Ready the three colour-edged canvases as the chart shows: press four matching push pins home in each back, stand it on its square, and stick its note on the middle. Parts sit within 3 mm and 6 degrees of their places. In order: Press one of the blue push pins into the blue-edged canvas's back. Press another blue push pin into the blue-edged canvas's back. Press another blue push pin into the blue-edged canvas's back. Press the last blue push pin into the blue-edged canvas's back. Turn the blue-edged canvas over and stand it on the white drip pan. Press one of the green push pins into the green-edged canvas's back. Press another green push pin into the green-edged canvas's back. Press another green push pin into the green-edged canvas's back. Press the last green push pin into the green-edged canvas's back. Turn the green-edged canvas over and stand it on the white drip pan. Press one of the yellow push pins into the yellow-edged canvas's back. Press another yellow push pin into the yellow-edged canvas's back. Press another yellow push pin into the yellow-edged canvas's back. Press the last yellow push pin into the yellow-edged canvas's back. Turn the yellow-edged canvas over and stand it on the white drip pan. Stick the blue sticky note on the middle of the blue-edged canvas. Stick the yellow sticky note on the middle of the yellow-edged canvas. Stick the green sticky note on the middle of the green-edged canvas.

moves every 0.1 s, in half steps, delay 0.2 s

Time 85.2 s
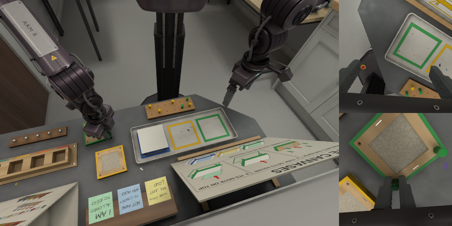C556 R440652324500600500525500597014e395540367 L557616346500600500424500435110e617528383

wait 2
R499494502
R499472502
R503450503e496472500
R524442515500494500500
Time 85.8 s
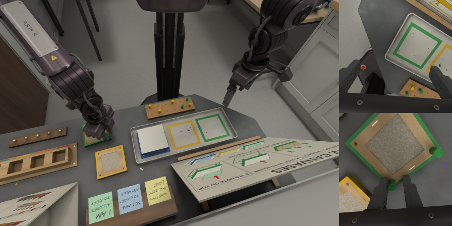C556 R440652324500600501525499597023e395540367 L557616346500600500424500435110e617528383

R551446528500488500500
R576460537500484500500
R589476545500482500500
R597484548500482500500
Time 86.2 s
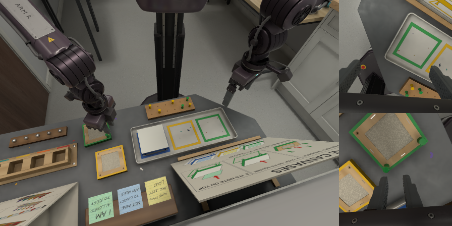C556 R445640327500600500521500598023e394534367 L557616346500600500424500435110e617528383

R596490550500482500500
R596494550500480500500
R596496550500480500500
R595500548500480500500
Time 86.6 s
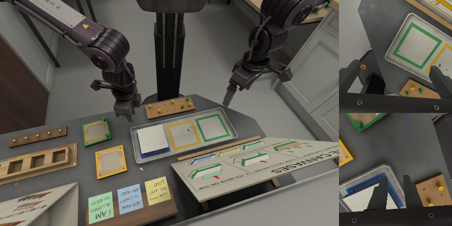C556 R466636337500600500507500600023e404534360 L557616346500600500424500435110e617528383

R595502548500482500500e588506470
R594506549500482500500
R594512549500480500500
R588520547501482498500
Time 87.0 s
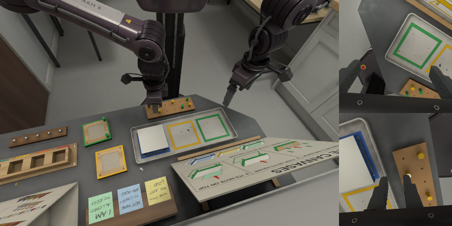C556 R488636347500600500492500600023e422536352 L557616346500600500424500435110e617528383

R579526543499484497500
R558528531498486499500
R537526521500490500500
R517516512
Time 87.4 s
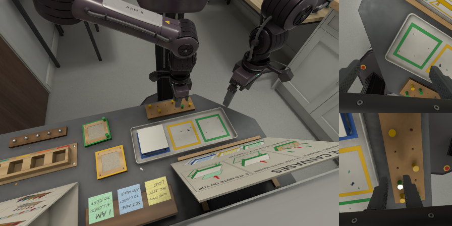C556 R508641357500600500478500598023e442541350 L557616346500600500424500435110e617528383

hold
hold
hold
hold
